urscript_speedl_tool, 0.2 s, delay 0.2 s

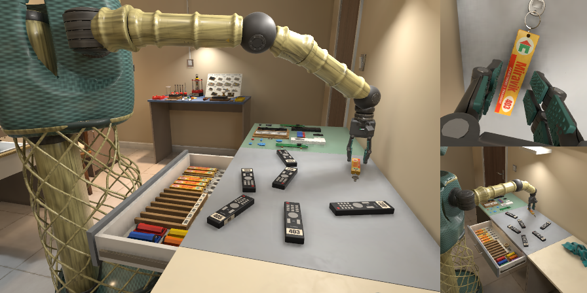R 533 365 965, 0 100 0, -90 0 44, 43. Base. Camera 1214, 0 31 95, 100 1 0

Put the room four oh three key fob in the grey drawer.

speedl(in_tool([-0.002, -0.001, 0.023, 0.00, 0.00, 0.00]), a=5)
rq_move(157)
set_base([0.000, 0.000, 0.00])
